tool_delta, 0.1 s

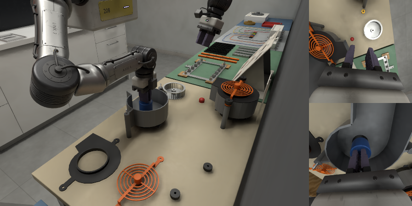R -42 418 684, 0 100 -1, 55 1 84, 8. L 211 250 872, -33 93 -17, -46 0 89, 31. Base. Camera 535, -1 54 84, 100 1 0

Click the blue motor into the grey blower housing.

R500500498500500500492 L500500500 B500500500
